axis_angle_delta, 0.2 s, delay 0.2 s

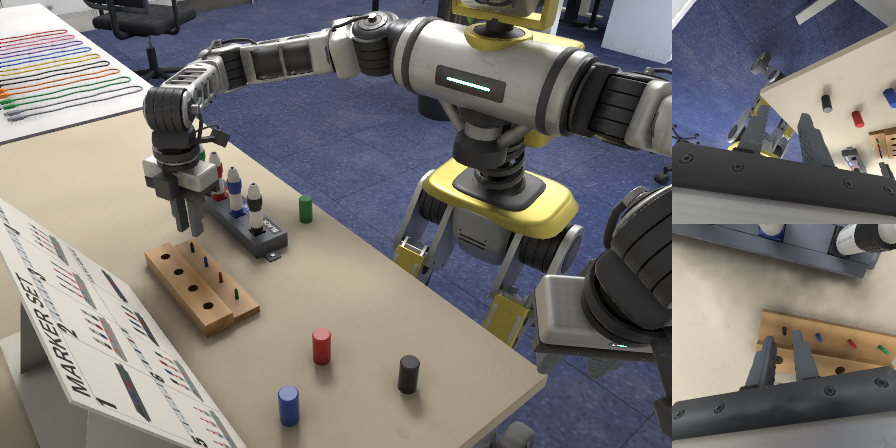R 446 -297 66, 0 0 -100, -25 97 0, 20. L 453 322 210, -31 -22 -92, 58 -82 0, 35. Base. Camera 854 387 601, -62 -54 -57, -66 75 1

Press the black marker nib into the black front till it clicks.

right position: 0.0 0.0 -2.5; rotation: 0.70 0.06 -0.71 0.7
left position: 0.0 0.0 0.0
base: 0.0 0.0 0.0
